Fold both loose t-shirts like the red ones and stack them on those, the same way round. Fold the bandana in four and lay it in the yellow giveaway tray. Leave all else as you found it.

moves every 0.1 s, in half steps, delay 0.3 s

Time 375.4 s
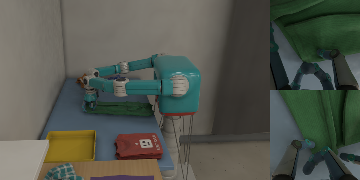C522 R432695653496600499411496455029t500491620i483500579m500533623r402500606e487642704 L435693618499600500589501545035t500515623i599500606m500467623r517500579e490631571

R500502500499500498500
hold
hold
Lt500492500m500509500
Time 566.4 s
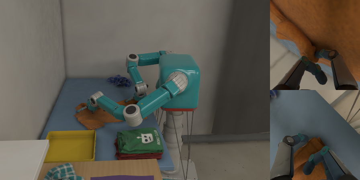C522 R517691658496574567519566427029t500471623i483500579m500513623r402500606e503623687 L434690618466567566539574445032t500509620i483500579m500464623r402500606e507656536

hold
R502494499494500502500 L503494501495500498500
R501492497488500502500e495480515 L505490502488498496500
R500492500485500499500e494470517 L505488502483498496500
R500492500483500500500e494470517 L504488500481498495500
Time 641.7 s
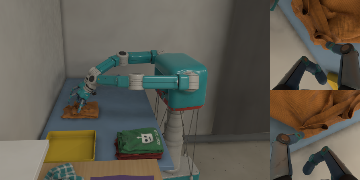C522 R409676631441580493427443462066t500460623i483500579m500540623r402500606e484620692 L413674599437578492570560538066t500540623i483500579m500460623r402500606e511621571

R507492502503494501500 L507486491499500498500
R513486501508490499500 L514476482500500494500
R518484502512486498500 L522470474501500491500
R520484501512484498500 L525470471503500490500
R519486504512482498500 L530472467502500489500
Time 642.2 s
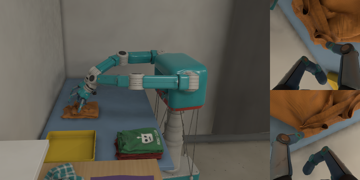C522 R410675632441581492428444460066t500460623i483500579m500540623r402500606e483619694 L414672598438578492571560537066t500540623i483500579m500460623r402500606e511619569

R520490501514480497500 L534476467502500489500
R523494498516478496500 L542476464501500487500e517472450
R524496495518476495500 L549478461503500486500e519470445
R522496491518474495500 L556478461503498486500
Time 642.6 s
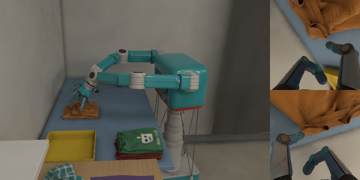C522 R413673632444582493433450446066t500460623i483500579m500540623r402500606e483616696 L420667592445583493576553538066t500540623i483500579m500460623r402500606e513614559

R523498487518474497500e505490490 L561480459503498486500
R524498484518472497500e504492488 L568480459503498486500
R525500482518470497500e504492483 L573482461502498484500
R524500478518470497500e507500484 L574486465502498484500
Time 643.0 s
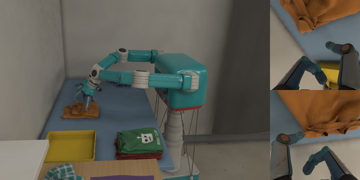C522 R418672631448585493441459430066t500460623i483500579m500540623r402500606e483615695 L429663584452588494580546539066t500540623i483500579m500460623r402500606e516609550

R522498479516470498500e505498479 L573488467503498486500
R519502482516470498500e504502483 L575494471504496483500
R514500482516470498500 L574494475504496483500
R513504484516470498500 L574496480502498484500
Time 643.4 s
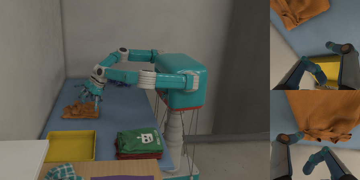C522 R422673627451587494458470414066t500460623i483500579m500540623r402500606e484613692 L445660576462592495584537541066t500540623i483500579m500460623r402500606e524604537

R512504487516470498500 L571496483502498484500
R513510489514472499500 L570498486502498484500
R511512489514474497500 L566498487503498486500
R509514490512476498500 L562500489501498487500
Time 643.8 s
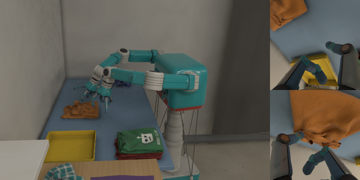C522 R426674622454589494481484403066t500460623i483500579m500540623r402500606e485614687 L463660569474597497587525544066t500540623i483500579m500460623r402500606e534602525

R507514491511478500500 L559500492501498487500e525490482
R506512493511478500500 L554500496502500489500e524488484
R505510492511480500500 L548500496503500490500
R504510494508484499500 L544500498503498490500
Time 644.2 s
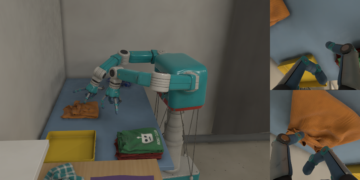C522 R428678620457590495500494400066t500460623i483500579m500540623r402500606e486617685 L477660567484599498588515545066t500540623i483500579m500460623r402500606e540600520

R503508497506488500500 L536500499501498491500
R501504497503492501500 L522498500
hold
R503498501500500500500
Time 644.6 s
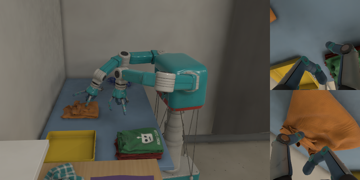C522 R429681618458591495514501401066t500460623i483500579m500540623r402500606e487619682 L487661566492600500588508546066t500540623i483500579m500460623r402500606e544599517

hold
R501496502t500488500m500512500
Rt500482500m500516500
Rt500484500m500516500
Rt500488500m500512500
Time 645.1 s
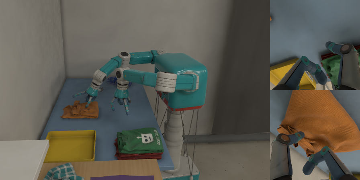C522 R429681618458591495516502401066t500460623i483500579m500540623r402500606e487619682 L489661566493600499588507546066t500540623i483500579m500460623r402500606e545599517

Rt500491500m500509500
hold
Rm500504499
hold
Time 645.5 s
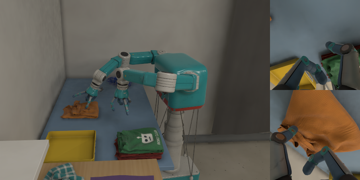C522 R428681618458591495516502401101t500442624i483500579m500557624r402500606e487619682 L489661566493600499588506546066t500540623i483500579m500460623r402500606e545599517

hold
hold
R502504499
R500512500499500498500
R499520503
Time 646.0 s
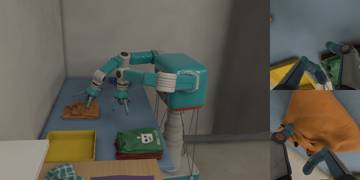C522 R428681618458591495516502401113t500436624i483500579m500563623r402500606e487619682 L489661566493600499588507546066t500540623i483500579m500460623r402500606e545599517

R499522503501500497500
R500526500
R502528499
R501526502
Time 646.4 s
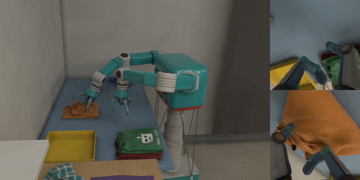C522 R428685618459591495516502401113t500436624i483500579m500563623r402500606e487621682 L489661566493600499588507546066t500540623i483500579m500460623r402500606e544599517

R501524502
R503520501
R502516499
R502508499
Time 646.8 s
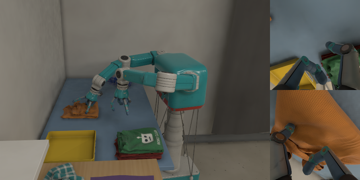C522 R428691618460591495516502401113t500436624i483500579m500563623r402500606e488625680 L489661566493600499588507546066t500540623i483500579m500460623r402500606e545599517

hold
hold
R509504501501502497500
R514502503500504496500
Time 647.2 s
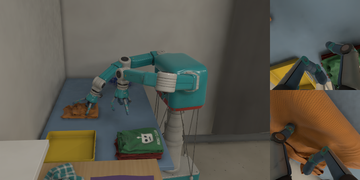C522 R428694618460591495516502401114t500436623i483500579m500563623r402500606e489627680 L489661566493600499588507546066t500540623i483500579m500460623r402500606e545599517

R519502504502506493500
R520502503502506493500
R522502502502508493500
R522502502502508493500e500494496
R522502502502510493500
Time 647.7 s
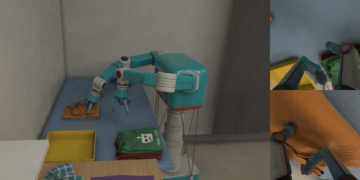C522 R430694619462593496513501401115t500436623i483500579m500564622r402500606e488627680 L489661566493600499588507546066t500540623i483500579m500460623r402500606e544599517

R522502502502510493500
R525502503502510493500
R525502503502512493500t500501500
R525502503501514491500
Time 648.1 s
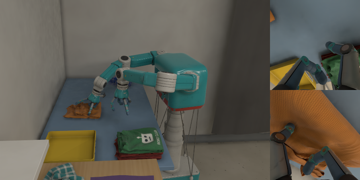C522 R434694619466594499506501400115t500436623i483500579m500564622r402500606e488625680 L489661566493600499588507546066t500540623i483500579m500460623r402500606e544599517

R527502502501516491500
R529502502501518491500
R529502502499518492500
R529502504499520492500
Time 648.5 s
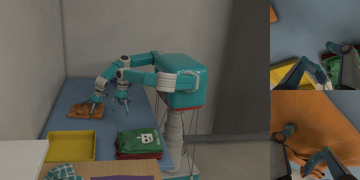C522 R439694620471596502497501400114t500436623i483500579m500564622r402500606e488625680 L489661566493600499588507546066t500540623i483500579m500460623r402500606e544599517

R530502505499522492500
R530502505499524492500
R531502503499528492500
R532502505498530490500
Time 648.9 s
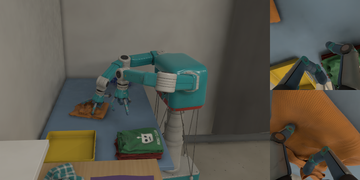C522 R443694620476597504484501401115t500437623i483500579m500565622r402500606e488625681 L489661566493600499588507546066t500540623i483500579m500460623r402500606e544599517

R532502505498532490500e500496500
R532502505497534493500
R532502505498536494500
R529502504498538494500
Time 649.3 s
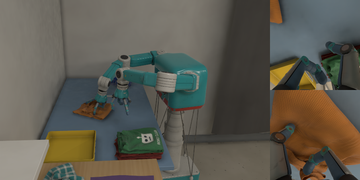C522 R449694621482598507465501406115t500437623i483500579m500565622r402500606e487625681 L489661566493600499588507546066t500540623i483500579m500460623r402500606e544599517

R526502505498538494500
R523502504498538494500
R520502503499538496500
R519502504499538498500
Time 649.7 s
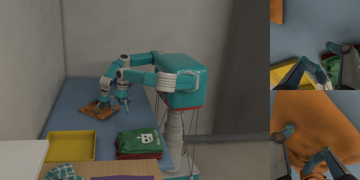C522 R455694621488599509442500418115t500437623i483500579m500566622r402500606e487624682 L489661566493600499588507546066t500540623i483500579m500460623r402500606e544599517

R519502504500536500500
R516502502500538500500
R516502502499538498500
R514502503499540498500e500498500
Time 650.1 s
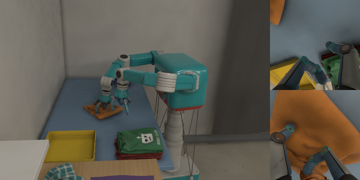C522 R459694622493599510422501437115t500437623i483500579m500566622r402500606e487624683 L489661566493600499588507546066t500540623i483500579m500460623r402500606e544599517

R514502503500540500500
R513502501500538500500
R511502502499538498500
R511502502499540498500
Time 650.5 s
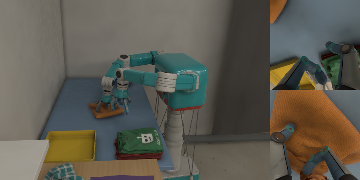C522 R462694622496599511408500461115t500437623i483500579m500566622r402500606e487624683 L489661566493600499588507546066t500540623i483500579m500460623r402500606e544599517

R510502503500540500500
R510502503500538500500
R509502501500538500500
R507502502500540500500
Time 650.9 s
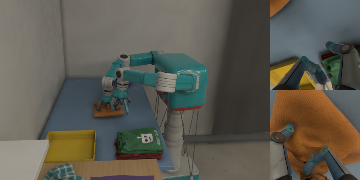C522 R464694622499599511401500488115t500437623i483500579m500566622r402500606e487624683 L489661566493600499588507546066t500540623i483500579m500460623r402500606e544599517

R505502502500540500500e500498500
R505502502500538500500
R504500500500536500500
R504502500499536498500
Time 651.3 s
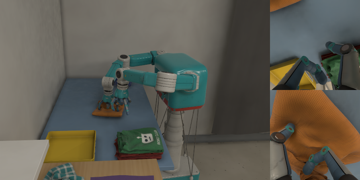C522 R466694622502599511401500516115t500437623i483500579m500566622r402500606e487625683 L489661566493600499588507546066t500540623i483500579m500460623r402500606e545599517

R503502501500538500500
R503500501500538500500
R503502501500536500500
R503502501500534500500
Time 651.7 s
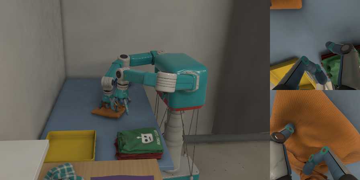C522 R466694622505599510410500544115t500437623i483500579m500565622r402500606e487624683 L489661566493600499588507546066t500540623i483500579m500460623r402500606e544599517

R503500501500534500500
R503502501500534500500
R503502501500532500500
R503500501500532500500e498498507
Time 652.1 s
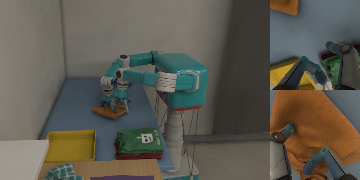C522 R467694622507599509424500565115t500437623i483500579m500565622r402500606e486625684 L489661566493600499588507546066t500540623i483500579m500460623r402500606e544599517

R503500501500532500500
R503502501500530500500
R503502501500528500500
R503500501500526500500
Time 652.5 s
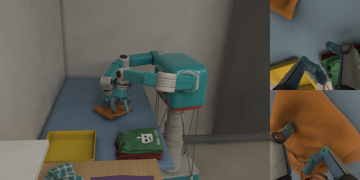C522 R467694622509599507439500580115t500437623i483500579m500565622r402500606e486625685 L489661566493600499588507546066t500540623i483500579m500460623r402500606e544599517

R503500501500526500500
R503502501500526500500
R503502501500524500500
R503500501500522500500
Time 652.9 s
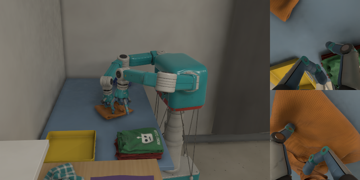C522 R467694622510599505459499591115t500437623i483500579m500565622r402500606e486625686 L489661566493600499588507546066t500540623i483500579m500460623r402500606e545599517

R501500502500520500500e499496503
R500502500500514500500
hold
hold
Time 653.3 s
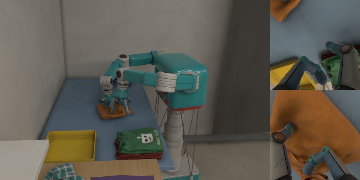C522 R467694622511599503474499597115t500437623i483500579m500565622r402500606e485624687 L489661566493600499588507546066t500540623i483500579m500460623r402500606e545599517

hold
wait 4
R503492501
R503484501499500503500 L501498502
R503478501 L501498504
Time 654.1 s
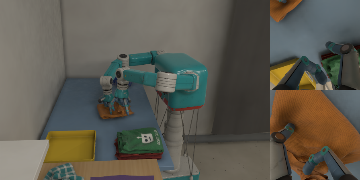C522 R467694622511599503478499598115t500437623i483500579m500565622r402500606e485624687 L489661566493600499588507546066t500540623i483500579m500460623r402500606e544599517

R503474501
R500472500499502503500 L502496506
R502472499 L502498506
R503472501499500503500 L502498506
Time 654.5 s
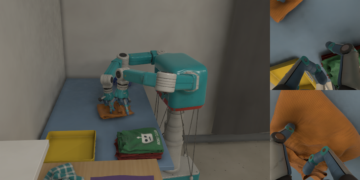C522 R467691622509600503478500598113t500437623i483500579m500564623r402500606e485622688 L489661566493600499588506546066t500540623i483500579m500460623r402500606e544599517

R503474501 L502498506
R502478499499500503500 L501498508
R503480501499498503500 L501498508
R501482504499496503500 L501498508
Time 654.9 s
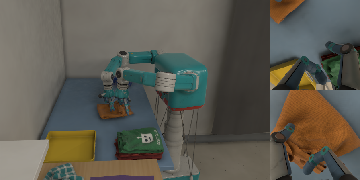C522 R467685622508600502478500598113t500437623i483500579m500564623r402500606e484619689 L489661567493600499588506546066t500540623i483500579m500460623r402500606e544599518

R503484503499494503500 L501498508
R504484505499490503500 L502498510499500498500
R505482507499486503500 L502498510
R506484510499482503500 L501498513
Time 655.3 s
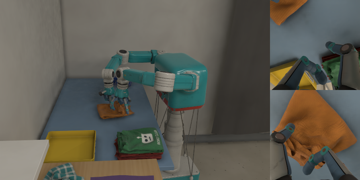C522 R468681622506600501476500597113t500437623i483500579m500563623r402500606e484616690 L489661569493600499588506546066t500540623i483500579m500460623r402500606e543599518

R508484510499478503500 L501498513
R509484512499474503500e497488514 L501500513
R508486514499472503500e497484514 L503500514
R510488515499470503500 L504500516
